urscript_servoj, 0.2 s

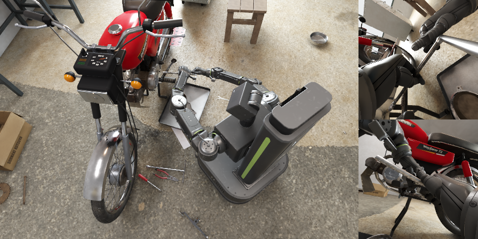R joints 47 30 -55 55 -8 41 87, 661 -110 243, 30 85 -43, 58 20 79, 0, tips 53 81 66, 19 39 56, 4 40 52, -10 37 46, -25 37 42. L joints 89 -1 -106 49 73 -38 13, 695 -65 254, 26 16 -95, -70 71 -8, 0, tips 10 -46 97, 18 -23 93, 5 -39 52, -8 -36 47, -19 -35 43. Torso joints 36. Base. Camera -214 489 1551, 42 -22 -88, -57 -82 -7
servoj([0.8245, 0.5269, -0.9548, 0.9584, -0.1427, 0.7206, 1.5163]) # right
rq_move(255) # right
set_thumb([0.053, 0.081, 0.066]) # right
set_index([0.019, 0.039, 0.056]) # right
set_middle([0.004, 0.040, 0.052]) # right
set_ring([-0.010, 0.037, 0.046]) # right
set_little([-0.025, 0.037, 0.042]) # right
servoj([1.5459, -0.0124, -1.8498, 0.8465, 1.2709, -0.6634, 0.2331]) # left
rq_move(255) # left
set_thumb([0.010, -0.046, 0.097]) # left
set_index([0.018, -0.023, 0.093]) # left
set_middle([0.005, -0.039, 0.052]) # left
set_ring([-0.008, -0.036, 0.047]) # left
set_little([-0.019, -0.035, 0.043]) # left
set_torso([0.036])
set_base([0.000, 0.000, 0.0000])

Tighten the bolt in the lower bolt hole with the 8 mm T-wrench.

servoj([0.8283, 0.5242, -0.9579, 0.9495, -0.1441, 0.7329, 1.5188]) # right
set_thumb([0.053, 0.081, 0.067]) # right
set_index([0.020, 0.040, 0.051]) # right
set_middle([0.004, 0.041, 0.048]) # right
set_ring([-0.010, 0.039, 0.043]) # right
set_little([-0.025, 0.038, 0.041]) # right
servoj([1.5473, -0.0102, -1.8454, 0.8481, 1.2797, -0.6635, 0.2192]) # left
set_thumb([0.018, -0.071, 0.079]) # left
set_index([0.023, -0.005, 0.073]) # left
set_middle([0.005, -0.039, 0.053]) # left
set_ring([-0.008, -0.037, 0.046]) # left
set_little([-0.018, -0.034, 0.044]) # left
set_base([0.000, 0.000, -0.0002])
